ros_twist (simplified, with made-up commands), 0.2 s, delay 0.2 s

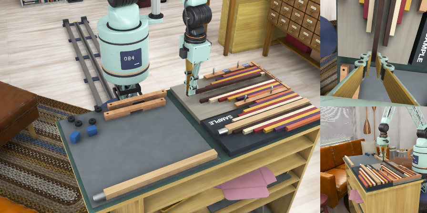R 655 116 88, 1 -3 -100, 100 8 1, 14. Camera 1735 -456 927, -74 29 -61, 37 93 0

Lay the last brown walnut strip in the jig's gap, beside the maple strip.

twist: {linear: {x: -0.009, y: 0.038, z: -0.010}, angular: {x: 0.00, y: 0.05, z: 0.00}}
gripper: {position: 0.008}
